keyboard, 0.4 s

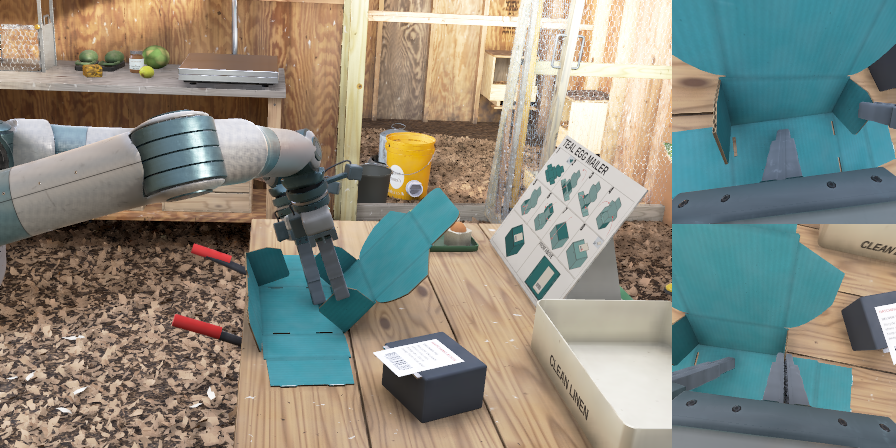R 35 574 1274, 33 94 4, 13 0 -99, 3. L -4 643 1388, 31 90 -30, 11 -35 -93, 0. Base. Camera 1510, 2 33 94, 100 -5 0

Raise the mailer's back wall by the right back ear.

R> a20 f7 s3 i2 l14
